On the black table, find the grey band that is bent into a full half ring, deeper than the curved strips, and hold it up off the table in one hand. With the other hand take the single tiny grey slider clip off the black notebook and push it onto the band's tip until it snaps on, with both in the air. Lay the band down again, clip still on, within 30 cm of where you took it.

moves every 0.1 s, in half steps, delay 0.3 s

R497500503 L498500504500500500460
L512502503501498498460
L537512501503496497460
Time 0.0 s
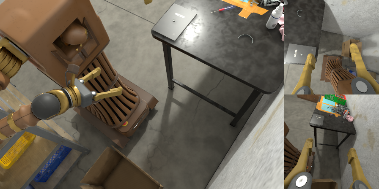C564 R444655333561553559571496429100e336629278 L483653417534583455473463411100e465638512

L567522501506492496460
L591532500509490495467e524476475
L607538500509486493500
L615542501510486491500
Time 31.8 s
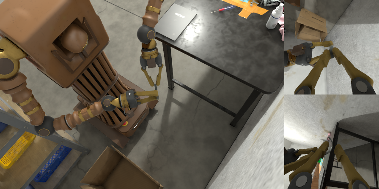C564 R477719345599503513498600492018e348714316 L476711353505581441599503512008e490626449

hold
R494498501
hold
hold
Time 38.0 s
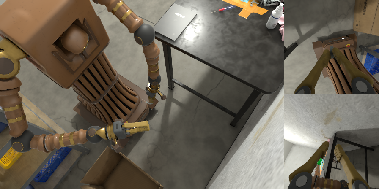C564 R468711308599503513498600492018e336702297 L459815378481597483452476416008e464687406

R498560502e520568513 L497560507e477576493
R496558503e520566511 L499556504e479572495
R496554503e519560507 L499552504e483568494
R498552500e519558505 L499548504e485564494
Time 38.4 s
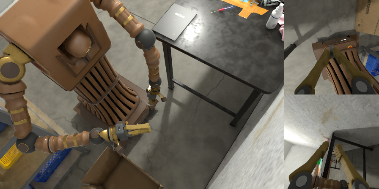C564 R468721308599503513498600492018e336713298 L458825378481597483452476416008e463699406

R498550500e519558505 L497548505e485564494
R498552500e519558505 L499550504e483566494
R498550500e519556503 L499548504e485564494
R498548502e518554501 L499546506e487562494
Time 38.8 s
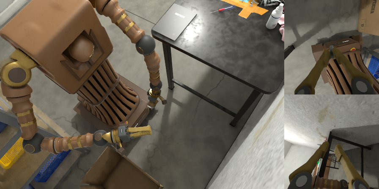C564 R468730308599503513498600492018e336720298 L459834378481597483452476416008e463706406

R498548502e519556503 L497548507e487562494
R498548502e518556501 L499548506e487562494
R498552500e517558504 L499550504e485566494
R498552500e517558504 L499550504e485564496
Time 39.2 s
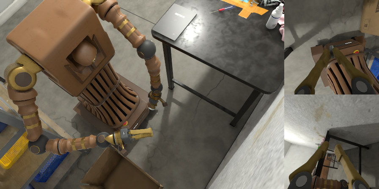C564 R468739308599503513498600492018e336729298 L459843378481597483452476416008e463715405

R498550500e517556504 L497548505e487564496
R498548502e516554502 L497546505e487562496
R498546502e516554502 L499546504e487560496
R496550503e517556504 L499548504e485564494
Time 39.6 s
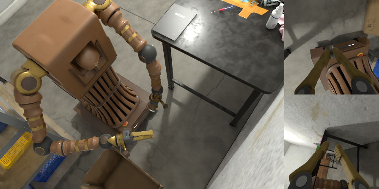C564 R468748308599503513498600492018e336738298 L459852378481597483452476416008e463724405

R496550501e517556504 L499548504e487564496
R498552500e515558506 L497550505e485566496
R498550500e517556504 L499548504e487562496
R498550502e517556504 L499548504e487564496
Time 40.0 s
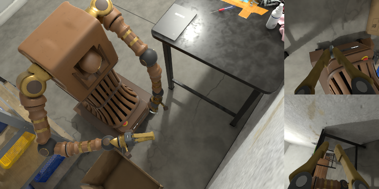C564 R468757308599503513498600492018e336749298 L459862378481597483452476416008e463735405

R498550502e517556504 L499548504e487564496
R498550502e517556504 L499548504e487564496
R498548500e516556502 L499548506e487562496
R498548500e514556502 L497548505e487562496
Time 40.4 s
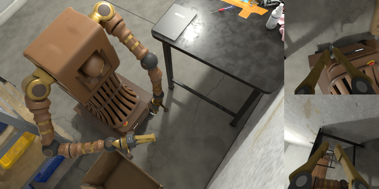C564 R468765308599503513498600492018e336756298 L459869378481597483452476416008e463742405

R498548500e514556502 L499548504e487562496
R498550502e515556504 L499548504e487564496
R498550502e515556504 L499548504e487562496
R498550502e515556504 L499548504e487564496
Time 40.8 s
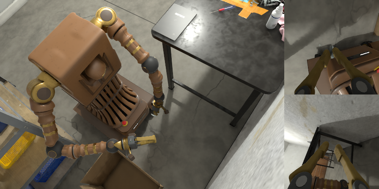C564 R468774308599503513498600492018e336764298 L459878378481597483452476416008e463750405

R498548500e514554502 L499546504e489560495
R498542500e514550496 L499540504e495554495
R498532500e513540494 L499532504e497544496
R498522502e514530496 L499522504e495536497
